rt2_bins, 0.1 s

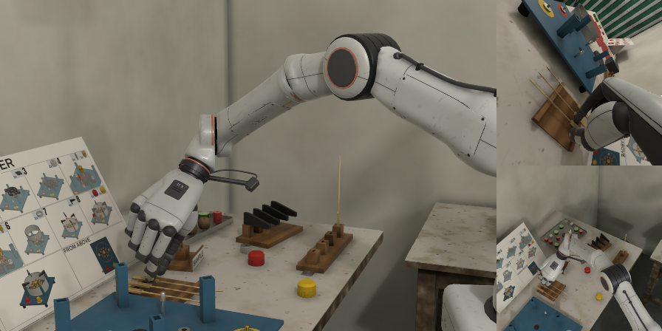R 687 -368 38, 34 -8 -94, 25 97 1, 5, tips 22 47 177, 22 86 178, 9 62 105, -14 57 94, -30 55 84. Base. Camera 354 877 522, 12 -97 -21, -99 -12 0

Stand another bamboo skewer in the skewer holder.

0 128 127 126 128 128 128 246 128 128 128 128 128 128 128 128 128 128 128 128 128 128 128 128 128 128
